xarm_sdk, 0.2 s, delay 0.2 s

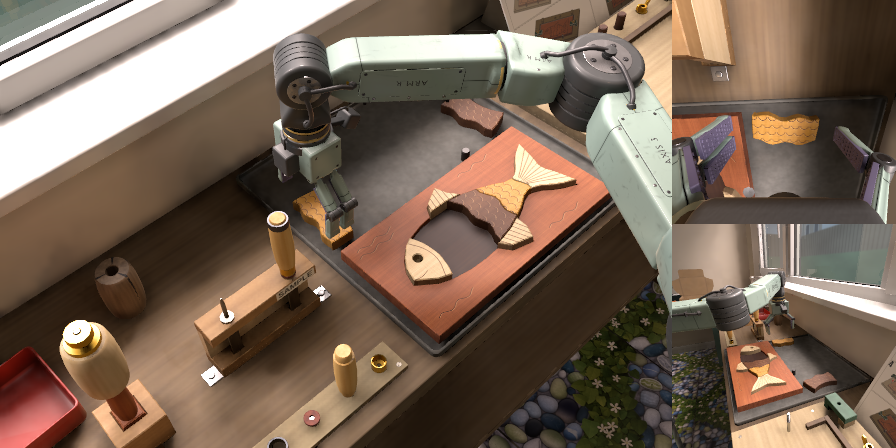R 693 322 73, 4 4 -100, 92 38 5, 116. Base. Camera -25 445 876, 63 -14 -76, -29 -95 -7
arm.set_servo_cartesian([693.3, 322.3, 72.5, 177.0, -1.0, 112.3])
arm.set_gripper_position(825)
base.move(0.0, 0.0, 0.0)

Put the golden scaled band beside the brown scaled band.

arm.set_servo_cartesian([697.1, 329.4, 51.0, 180.0, 0.0, 110.2])
base.move(-0.1, 0.0, 0.0)
